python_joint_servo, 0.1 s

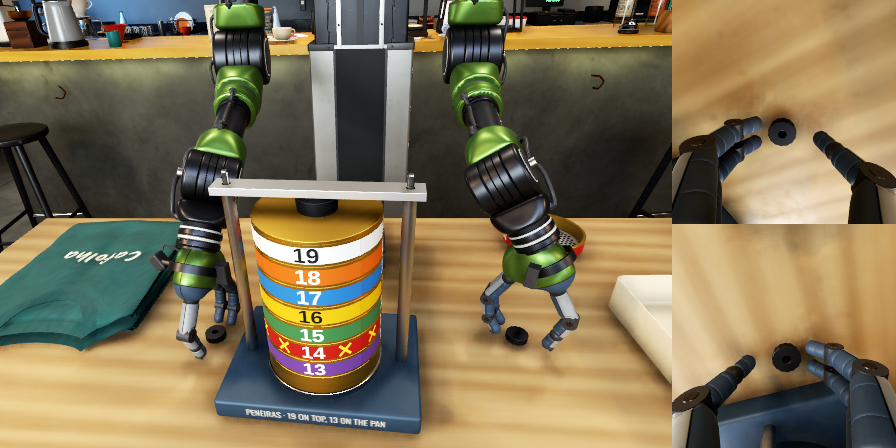R joints -7 6 71 -17 -41 -153, 540 -182 22, -3 0 -100, -98 18 3, 55, tips 0 -40 146, 12 32 147, -12 32 147. L joints 1 3 75 -37 -62 -105, 499 280 26, 0 -4 -100, 47 88 -3, 56, tips 0 41 146, 12 -32 147, -12 -32 147. Torso joints 791. Base. Camera 1022 82 485, -87 -12 -48, -12 99 -3
right.servo_j([-0.130, 0.098, 1.242, -0.297, -0.720, -2.677])
right.gripper.move(0.055)
right.move_thumb(0.000, -0.040, 0.146)
right.move_index(0.012, 0.032, 0.147)
right.move_middle(-0.012, 0.032, 0.147)
left.servo_j([0.013, 0.051, 1.311, -0.650, -1.086, -1.830])
left.gripper.move(0.056)
left.move_thumb(0.000, 0.041, 0.146)
left.move_index(0.012, -0.032, 0.147)
left.move_middle(-0.012, -0.032, 0.147)
torso.move(0.791)
base.move(0.000, 0.000, 0.000)

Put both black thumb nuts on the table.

right.servo_j([-0.126, 0.061, 1.375, -0.277, -0.809, -2.702])
right.gripper.move(0.069)
right.move_thumb(0.000, -0.044, 0.146)
right.move_index(0.012, 0.041, 0.147)
right.move_middle(-0.012, 0.041, 0.147)
left.servo_j([-0.020, 0.037, 1.486, -0.591, -1.200, -1.986])
left.gripper.move(0.050)
left.move_thumb(0.000, 0.037, 0.146)
left.move_index(0.012, -0.030, 0.147)
left.move_middle(-0.012, -0.031, 0.147)
